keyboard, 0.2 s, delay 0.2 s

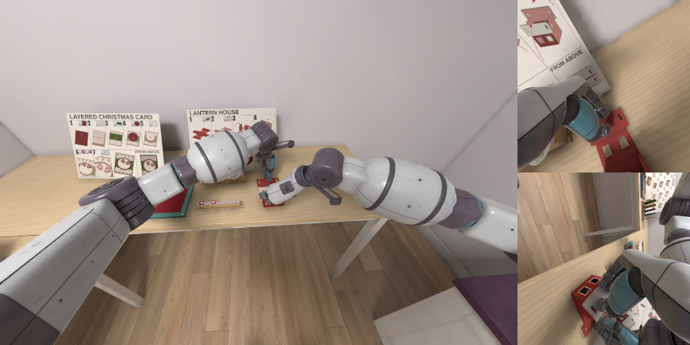R 68 494 445, -7 74 67, -91 23 -34, 24, tips 21 35 153, 30 80 154, 6 80 154. L 49 543 592, 9 97 -24, 8 -25 -97, 15, tips 22 -41 153, 29 -75 155, 6 -78 156. Base. Head -3 41. Camera 576, 0 66 75, 100 0 0

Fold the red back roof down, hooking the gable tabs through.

R> x1 L> r14 s5 k1 x5 index 1 0 0 middle 1 1 0
